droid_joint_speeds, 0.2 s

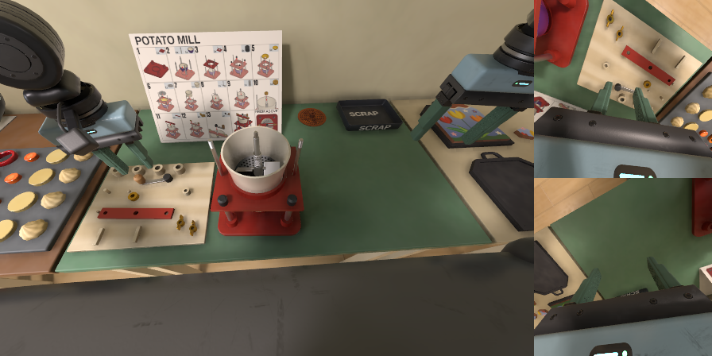R joints 140 69 -89 116 -74 105 -120, 420 -346 223, 0 -1 -100, 18 98 -1, 81. L joints 131 56 -90 119 101 -95 78, 437 251 162, -1 -1 -100, -25 97 -1, 38. Torso joints 382. Base. Head -4 56. Camera 194 -4 451, 55 -4 -83, -7 -100 0

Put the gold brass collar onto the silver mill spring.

[-0.01, 0.00, -0.01, 0.00, -0.01, -0.01, 0.00, 0.26, -0.19, 0.49, -0.24, 0.00, -0.31, 0.24, -0.37, 0.66, 0.005, 0.000, 0.000, 0.00, 0.00, 0.00]
